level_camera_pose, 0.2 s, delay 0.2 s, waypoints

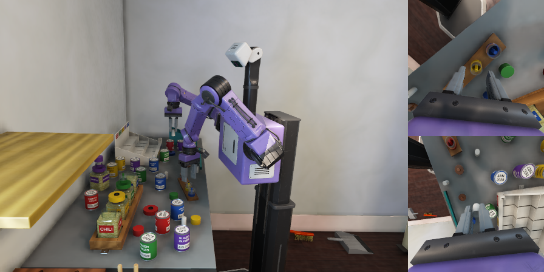R -156 393 1583, 0 100 0, -100 0 -7, 18. L -51 551 1286, 0 100 1, -68 1 -74, 49. Base. Camera 627, 1 26 97, 100 -4 0
R461598646500600500400500493018 L487638572500600501432501426049 B500500500

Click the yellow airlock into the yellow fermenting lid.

R461598646500600500400500494014 L487649571500600501432500426049 B500500501
